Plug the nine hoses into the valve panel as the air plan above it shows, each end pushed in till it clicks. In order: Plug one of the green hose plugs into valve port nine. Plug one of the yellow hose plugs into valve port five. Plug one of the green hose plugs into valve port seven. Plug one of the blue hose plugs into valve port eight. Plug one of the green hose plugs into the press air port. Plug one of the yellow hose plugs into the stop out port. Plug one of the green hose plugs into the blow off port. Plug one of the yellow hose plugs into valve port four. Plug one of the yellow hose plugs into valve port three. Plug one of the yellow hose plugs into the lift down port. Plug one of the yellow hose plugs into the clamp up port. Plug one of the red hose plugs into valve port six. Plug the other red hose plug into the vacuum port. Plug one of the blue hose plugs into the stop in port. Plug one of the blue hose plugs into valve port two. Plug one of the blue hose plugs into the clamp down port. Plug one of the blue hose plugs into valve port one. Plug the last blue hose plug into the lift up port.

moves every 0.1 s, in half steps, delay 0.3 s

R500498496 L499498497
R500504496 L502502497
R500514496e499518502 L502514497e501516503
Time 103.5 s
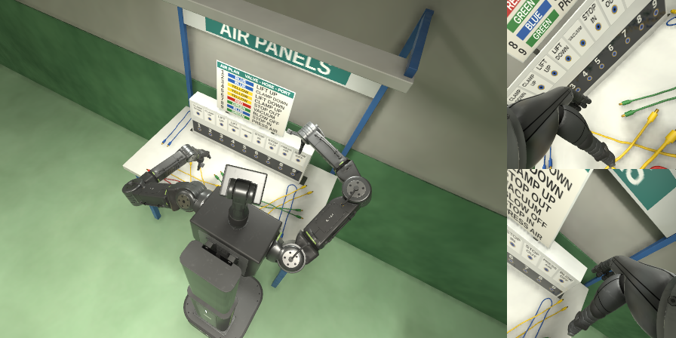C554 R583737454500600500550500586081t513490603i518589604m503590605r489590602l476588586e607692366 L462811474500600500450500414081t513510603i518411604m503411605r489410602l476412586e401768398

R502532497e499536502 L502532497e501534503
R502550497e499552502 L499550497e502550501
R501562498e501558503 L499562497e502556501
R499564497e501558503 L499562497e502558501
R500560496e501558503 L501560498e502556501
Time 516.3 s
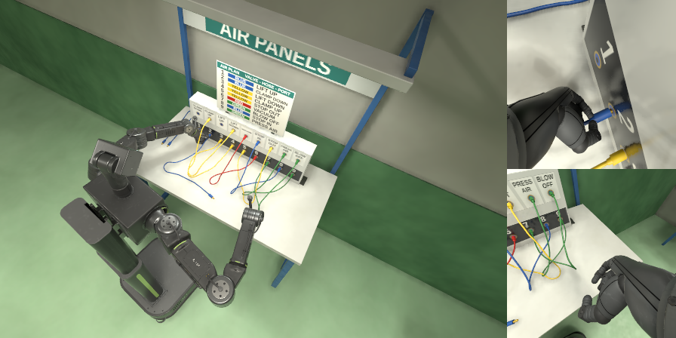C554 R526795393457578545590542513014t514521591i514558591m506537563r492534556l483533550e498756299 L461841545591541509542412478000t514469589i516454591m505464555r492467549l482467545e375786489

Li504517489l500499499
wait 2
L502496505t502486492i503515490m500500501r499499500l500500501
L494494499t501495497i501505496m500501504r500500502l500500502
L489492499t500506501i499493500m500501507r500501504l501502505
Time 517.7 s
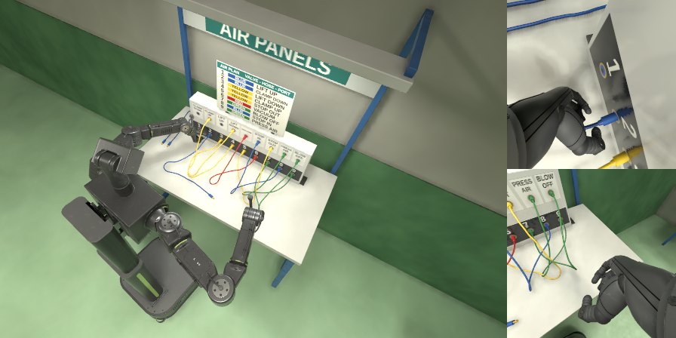C554 R527795394457578545590542513014t514521591i514558591m506537563r492534556l483533550e498756299 L455838544591541510542412478015t514480591i514441592m505463562r492466555l482467549e365785491

L437456416513540519500
L448444421519552524500
L459440422525558525500
L473440418527562525500
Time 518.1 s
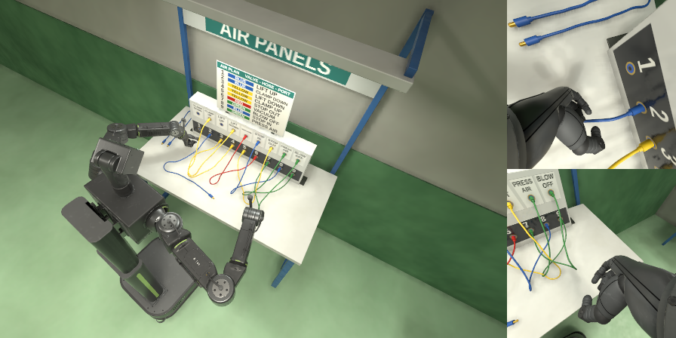C554 R526795394456578545590542513014t514521591i514558591m506537563r492534556l483533550e498756299 L445835533591542507542413475014t514479591i514442592m505463562r492466556l482467550e348782491

L484442413531562522500e480462503
L498446405532562520500
L511452398534562517500
L526460388536564513500
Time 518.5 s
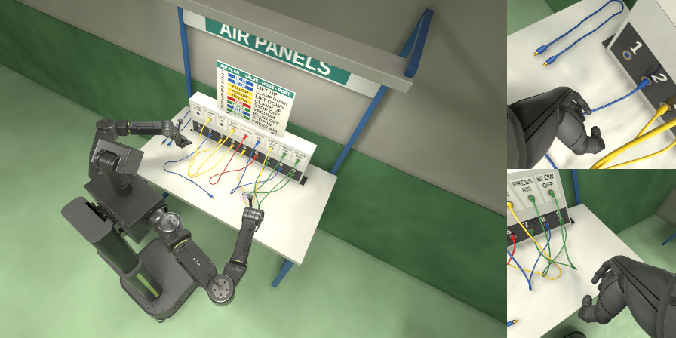C554 R526795394456578545590542513014t514521591i514558591m506537563r492534556l483533550e498756299 L436826517582556485542425450014t514479591i514442592m505463562r492466556l482467550e339775490

L538468384536564509500
L550476379536562506500
L561486376536562502500e575504514
L570498374536560497500e592494515
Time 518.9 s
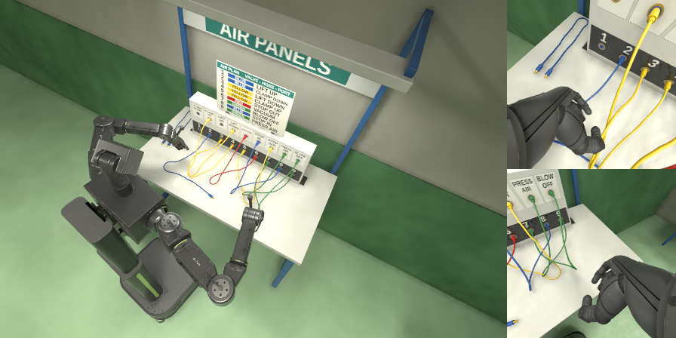C554 R526795394457578545590542513014t514521591i514558591m506537563r492534556l483533550e498756299 L436819502569567472530439427014t514479591i514442592m505463562r492466556l482467550e339771491

L577510376535560495500e604500510
L581528380534558492500e608514503
L582544388533556491500e607532493
L575562400530554487500e591546485
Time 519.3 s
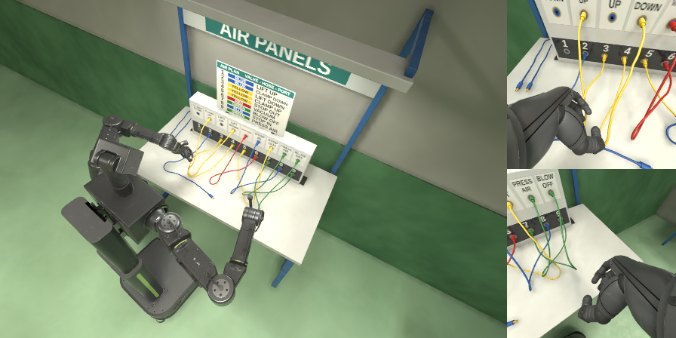C554 R526795394457578545590542513014t514521591i514558591m506537563r492534556l483533550e498756299 L447815479553577465497460408014t514479591i514442592m505463562r492466556l482467550e350771494

L566578415527550485500
L549592438522546485500
L532596459519540486500
L513596480515532485500
